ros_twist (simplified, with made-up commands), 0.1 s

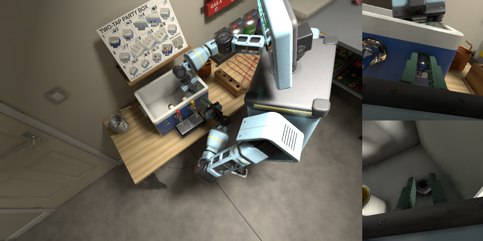R 441 -46 160, -53 2 -85, -51 -81 29, 26. L 387 -13 165, 85 -53 1, -53 -85 -2, 20. Base. Camera 122 549 1079, 33 -36 -87, -89 -42 -16

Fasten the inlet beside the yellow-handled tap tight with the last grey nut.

right_twist: {linear: {x: 0.000, y: 0.000, z: 0.000}, angular: {x: 0.00, y: 0.00, z: 0.00}}
right_gripper: {position: 0.000}
left_twist: {linear: {x: 0.000, y: 0.000, z: 0.000}, angular: {x: 1.66, y: -1.01, z: -0.02}}
left_gripper: {position: 0.000}
cmd_vel: {linear: {x: 0.000, y: 0.000}, angular: {z: 0.00}}
